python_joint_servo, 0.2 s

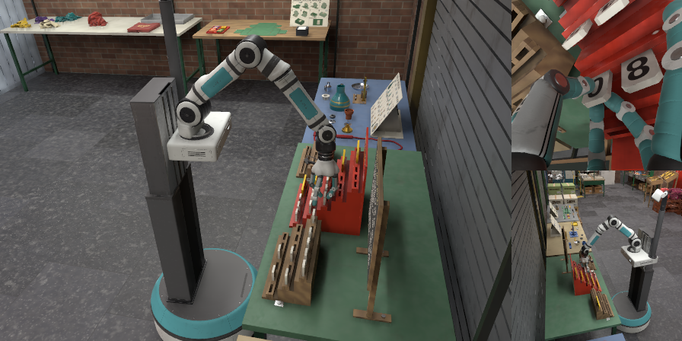R joints 8 40 102 -22 36 14, 601 -135 166, 4 -22 -97, 99 -9 6, 17, tips 0 -17 146, 96 -31 142, 10 13 146, -10 13 146, -95 -31 142. Torso joints 796. Base. Camera 569 -1501 1144, -15 83 -54, 99 15 -5
arm.servo_j([0.148, 0.701, 1.781, -0.379, 0.623, 0.252])
arm.gripper.move(0.017)
arm.move_thumb(0.000, -0.017, 0.146)
arm.move_index(0.096, -0.031, 0.142)
arm.move_middle(0.010, 0.013, 0.146)
arm.move_ring(-0.010, 0.013, 0.146)
arm.move_little(-0.095, -0.031, 0.142)
torso.move(0.796)
base.move(0.000, 0.000, 0.000)

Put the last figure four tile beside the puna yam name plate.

arm.servo_j([0.148, 0.697, 1.781, -0.377, 0.626, 0.249])
arm.gripper.move(0.019)
arm.move_thumb(0.000, -0.018, 0.146)
arm.move_index(0.108, -0.035, 0.134)
arm.move_middle(0.010, 0.015, 0.146)
arm.move_ring(-0.011, 0.015, 0.146)
arm.move_little(-0.109, -0.035, 0.132)
